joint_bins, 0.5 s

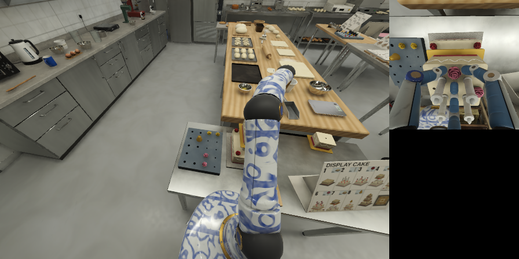R joints -13 47 -45 66 33 80 91, 616 -98 274, 0 3 -100, -50 -87 -3, 34, tips 0 -24 146, 22 12 146, -22 13 146. Torso joints 580. Base. Camera 17 165 801, 64 12 -76, 18 -98 0

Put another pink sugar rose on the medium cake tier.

119 113 118 111 121 159 129 74 128 127 128 128 128 128 128 128 128 128 128 128 128
